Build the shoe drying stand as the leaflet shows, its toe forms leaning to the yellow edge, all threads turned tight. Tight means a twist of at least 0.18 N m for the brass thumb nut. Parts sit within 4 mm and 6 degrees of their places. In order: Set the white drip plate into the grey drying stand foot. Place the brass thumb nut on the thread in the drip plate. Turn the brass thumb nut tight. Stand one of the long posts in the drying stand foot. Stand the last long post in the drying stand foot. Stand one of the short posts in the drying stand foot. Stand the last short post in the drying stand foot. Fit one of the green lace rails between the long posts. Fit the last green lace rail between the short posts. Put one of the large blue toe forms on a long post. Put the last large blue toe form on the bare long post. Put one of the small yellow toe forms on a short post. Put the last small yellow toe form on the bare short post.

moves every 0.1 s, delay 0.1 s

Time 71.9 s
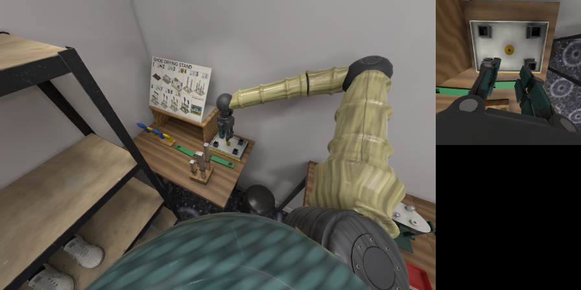C549 R510650400505599510575503434040e615550365 E475548

R479463467507491494500
R479463467507491494500
R480463466507491494500
R481463465507491494500e477474501
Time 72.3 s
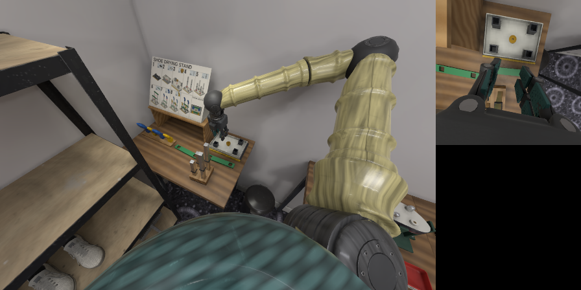C549 R501634386511597524584504446040e608538365 E475548

R480463465507491494500e475472500
R480466465506492495500
R478469463505493496500
R476483462505494496500
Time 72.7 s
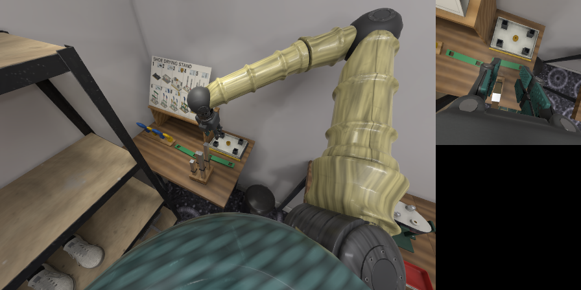C549 R493617370515592536591502458040e597524365 E475548

R476497465504495496500
R483510478502496497500
R491515491501498499500
R498511498
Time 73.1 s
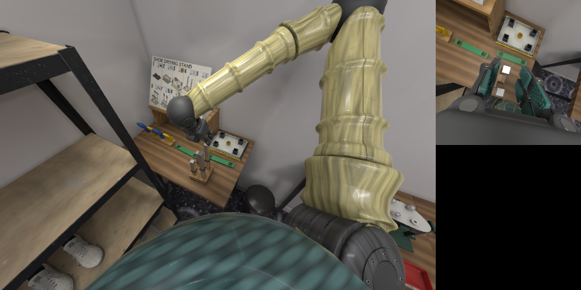C549 R485614356516588544594500465040e580515367 E475548

R500504500
hold
hold
hold
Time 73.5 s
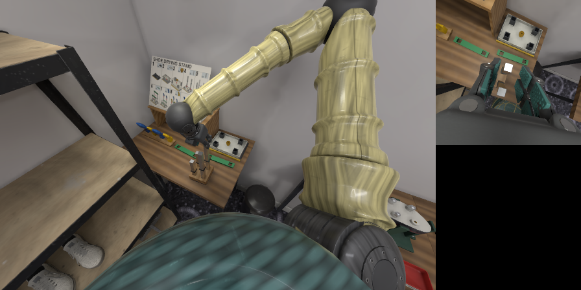C549 R484617356516588544594500466040e577516368 E475548

hold
hold
hold
R501508503
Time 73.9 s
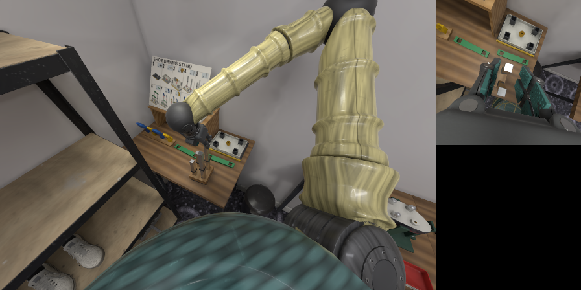C549 R484617356516588544594500465040e577516368 E475548

R503518507e501513507
R504525509e500518509
R504528509e499518509
R504526508501500500500
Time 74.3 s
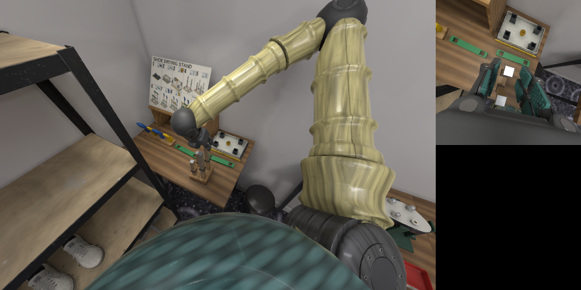C549 R485625359516589544594500465040e577521370 E475548

R503521506
R502518505
R502515504
R501508502
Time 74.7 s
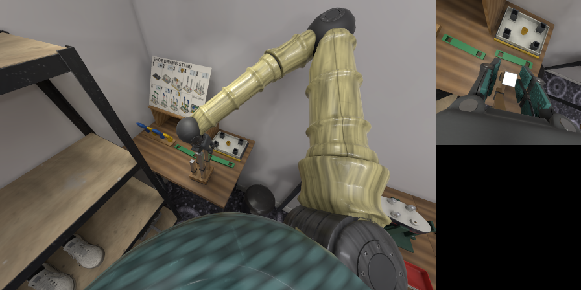C549 R486635362516588544594500465040e576527373 E475548

hold
hold
R500500500500500500469
R500500500
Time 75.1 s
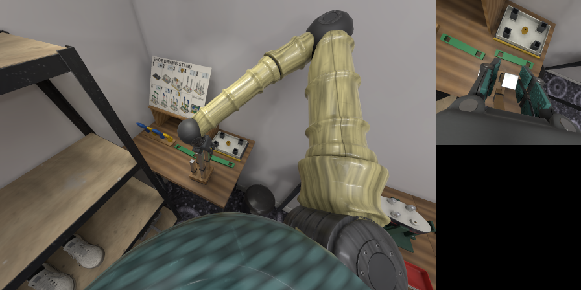C549 R487636362516588544594500465040e576528374 E475548

hold
hold
hold
hold
R499490500
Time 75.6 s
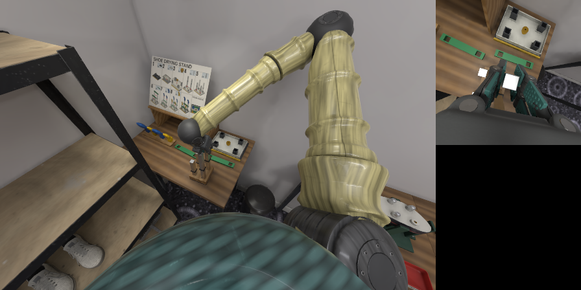C549 R487636362516588544594500465019e576528374 E475548

R499479500
R500473500
R501471504
R504472517500501500500e521492490
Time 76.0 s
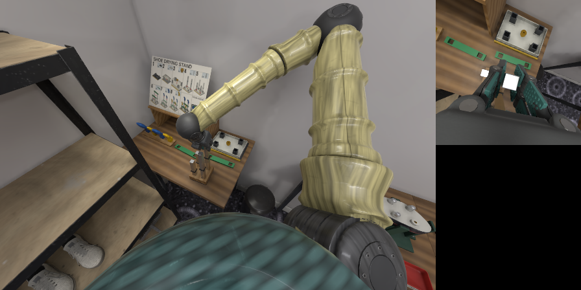C549 R487629363516588544594500465019e579524371 E475548

R507474531e527497490
R510478542500502500500e528500491
R512483546
R513488548501502500500
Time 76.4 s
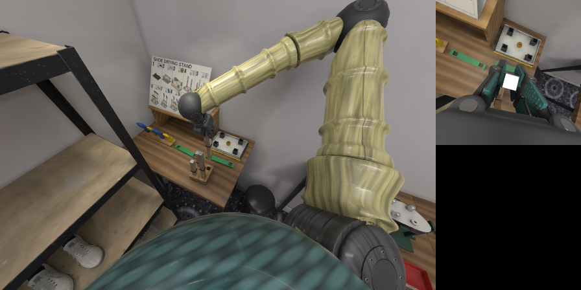C549 R489618375517589543593500464019e590522367 E475548

R514490548501502500500
R515492549501502500500
R515494549501502500500
R516497549501502499500
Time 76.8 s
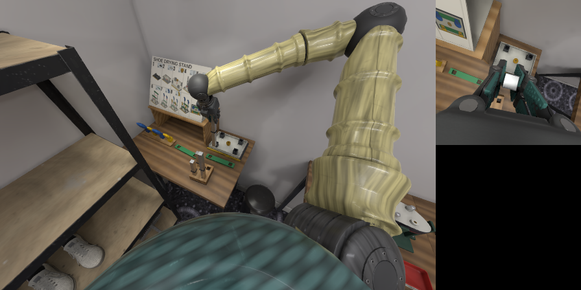C549 R495613396518589543592500461019e599524364 E475548

R516500548501502499500e507510501
R515503548501502500500e505512503
R514507546501502500500e502511504
R511514537
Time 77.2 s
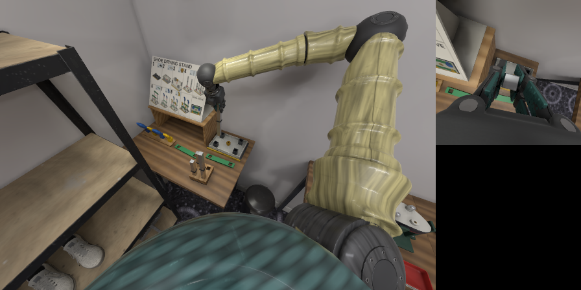C549 R502613418520588542591500458019e602528365 E475548

R508519526
R504518514501500500500
R501516504
R499508500
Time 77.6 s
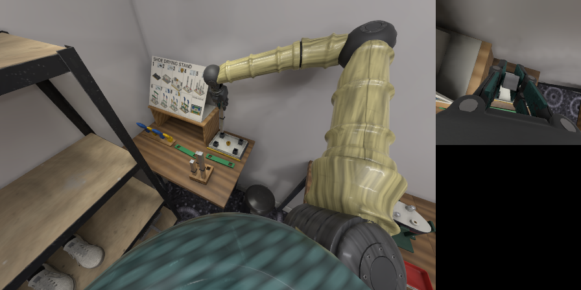C549 R506620431521588542590500456019e601532367 E475548

R499502499
hold
hold
hold
R500501499
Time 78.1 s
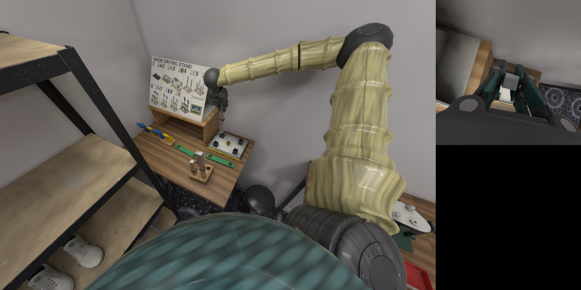C549 R506622431520588543590500457019e601533367 E475548

R500503499
R501504499500501500500
R501504500
R500505500
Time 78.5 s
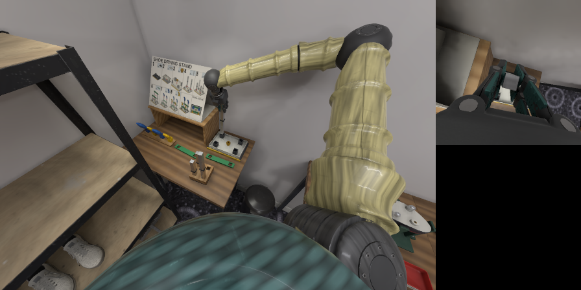C549 R506624431521588542590500456019e601534367 E475548

R500505499
R500505499
R500504499
R499504500
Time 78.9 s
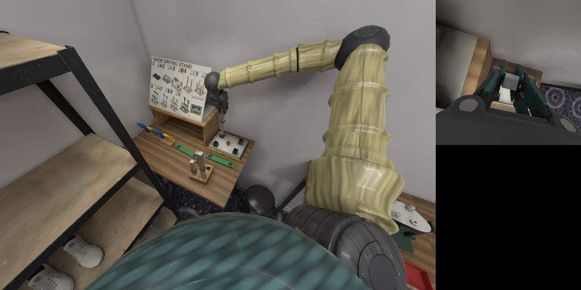C549 R507626431521588542590500456019e601535368 E475548

R499505500
R499505499
R500505499
R500505499
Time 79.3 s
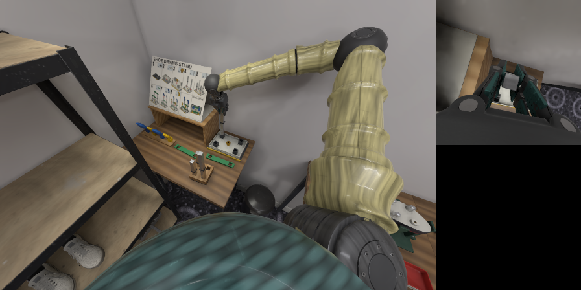C549 R506629431521588542590500456019e600535368 E475548

R500505499
R499505499
R499505500
R499505500
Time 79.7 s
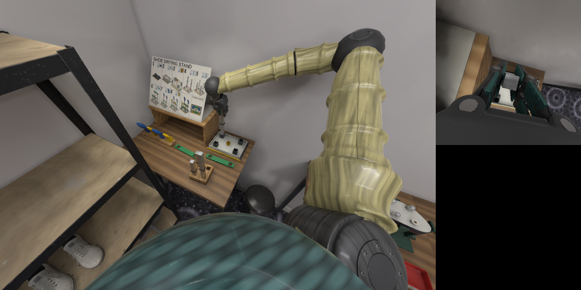C549 R506631431521588543590500456019e600536369 E475548

R500504499
R500504499
R500505499
R499505500
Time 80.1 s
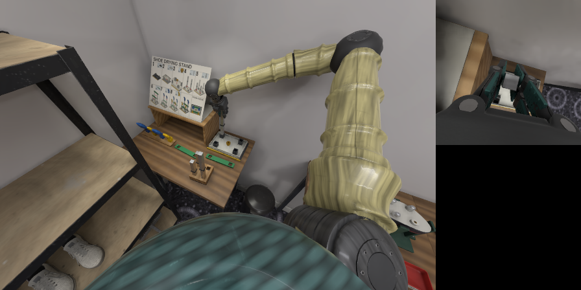C549 R507634431521588542590500456019e600537369 E475548

R499505500
R499503499
hold
hold
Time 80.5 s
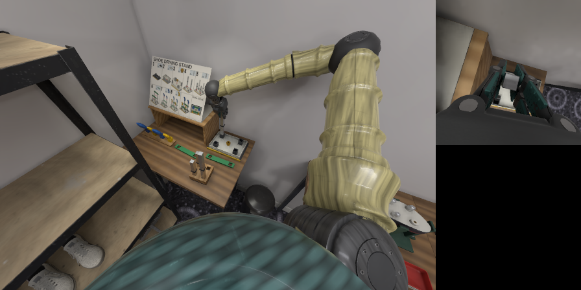C549 R506635431521588543590500456019e599538370 E475548

R500500500500500500500
hold
hold
hold
hold
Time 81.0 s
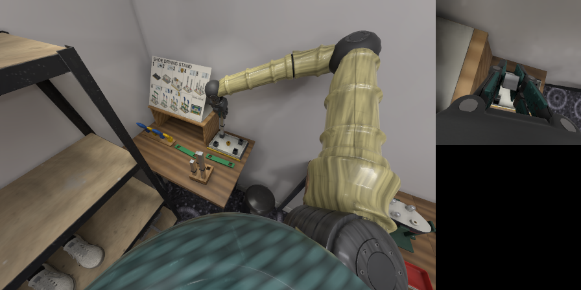C549 R506635431521588543590500456019e599538370 E475548

R499500500500500500519
hold
hold
hold
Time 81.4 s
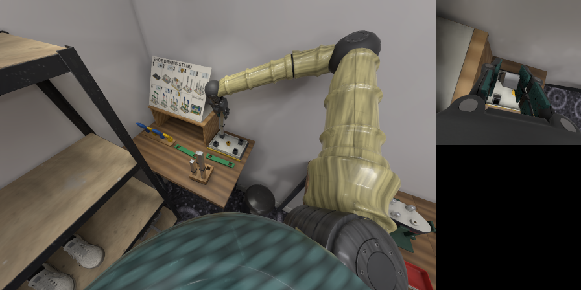C549 R506635431521588543590500456038e599538370 E475548

hold
hold
hold
hold
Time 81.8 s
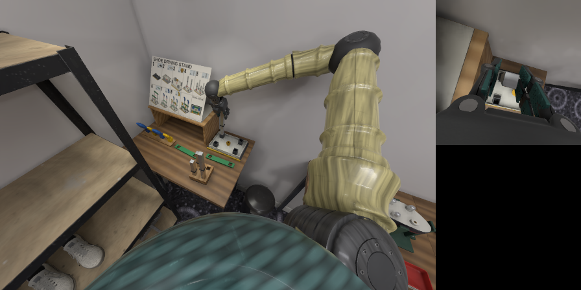C549 R506635431521588543590500456038e599538370 E475548

hold
hold
hold
hold
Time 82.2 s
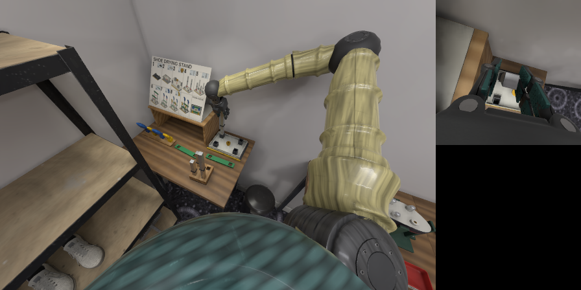C549 R506635431521588543590500456038e599538370 E475548

R498491496
R496481492499500500500
R495472490
R494469487
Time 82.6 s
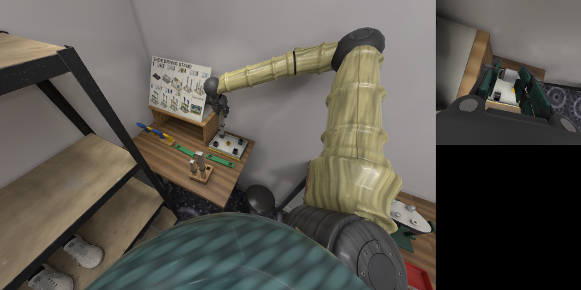C549 R505630429520588542590500456038e599536369 E475548

R491469479
R488471470500499500500
R485477460
R483484453500499499504
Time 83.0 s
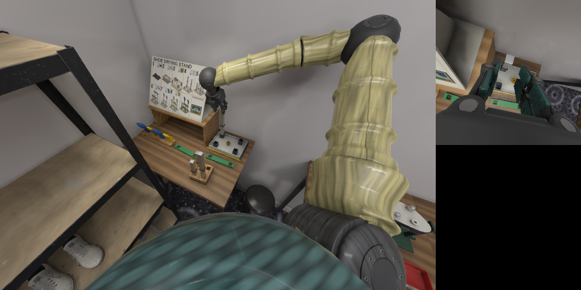C549 R501617418520588543590501457038e601529366 E475548

R482490450499498499500
R482494449499498500500e491491500
R483495449e489491501
R483494449499499500500e485488501
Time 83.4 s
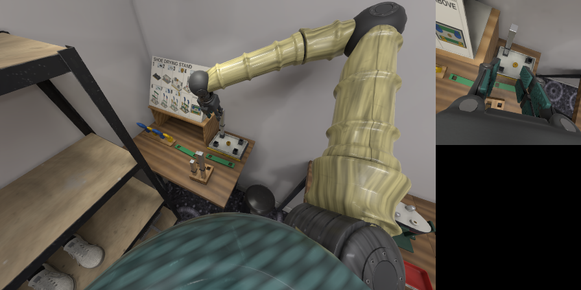C549 R494612396519588543591501459042e598524365 E475548

R482493449499498500500e482486500
R483492449499498500500e480484499
R483492448500498500500e477483500
R483493449500498500500e473484500
